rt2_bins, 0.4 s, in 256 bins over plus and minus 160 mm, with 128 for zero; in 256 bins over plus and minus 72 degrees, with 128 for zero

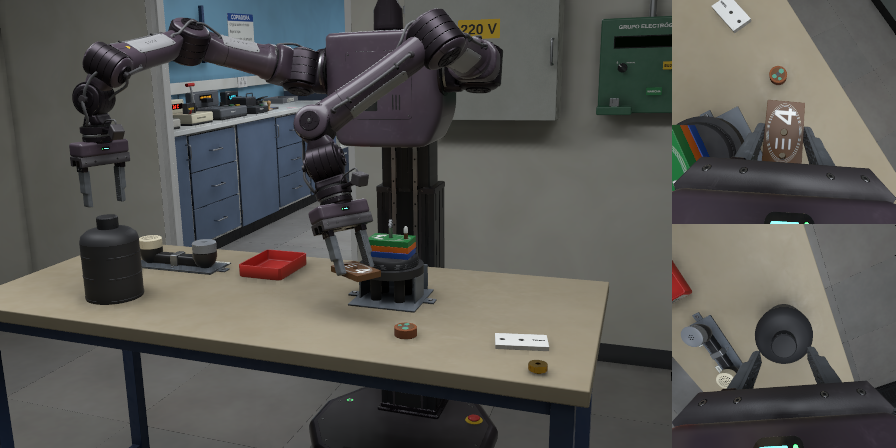R 584 -457 214, 0 0 -100, 94 -34 0, 65. L 555 91 105, 24 36 -90, 83 -56 0, 53. Base. Camera 1794 584 501, -90 -38 -23, -38 92 -3

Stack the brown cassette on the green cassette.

0 128 128 128 128 128 128 103 123 128 159 128 128 77 154 128 128 128
